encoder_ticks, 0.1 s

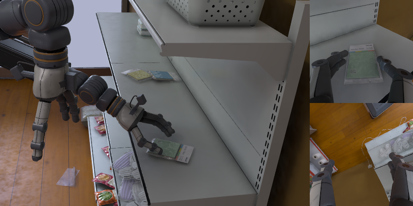R joints 50 109 165 0 -109 -107, 408 -595 209, 0 0 -100, 54 84 0, 126, tips 0 -75 146, 12 74 147, -12 74 147. L joints -43 80 267 -18 -19 103, 720 -421 34, 71 -52 -47, -64 -76 -11, 71, tips 0 46 146, 12 -39 147, -12 -46 147. Torso joints 650. Camera 346 -1265 618, 33 83 -45, 94 -34 7
2616,3283,165,2049,813,828,126,0,-75,146,12,74,147,-12,74,147,1559,2958,267,1844,1833,3216,71,0,46,146,12,-39,147,-12,-46,147,650

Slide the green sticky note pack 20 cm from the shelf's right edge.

2616,3283,165,2049,813,828,126,0,-75,146,12,74,147,-12,74,147,1572,2973,253,1819,1805,3253,85,0,54,146,12,-51,147,-12,-54,147,650
